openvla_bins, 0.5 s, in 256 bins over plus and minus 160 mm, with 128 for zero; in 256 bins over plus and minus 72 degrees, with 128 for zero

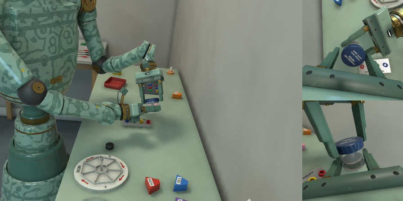R 14 35 1234, 90 -7 42, 41 -15 -90, 51. L 4 -4 1232, 11 99 -12, -93 15 35, 69. Base. Camera 688, 11 -89 -44

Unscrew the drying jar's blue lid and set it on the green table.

128 128 128 128 128 128 96 128 128 129 137 212 118 160 128 128 128
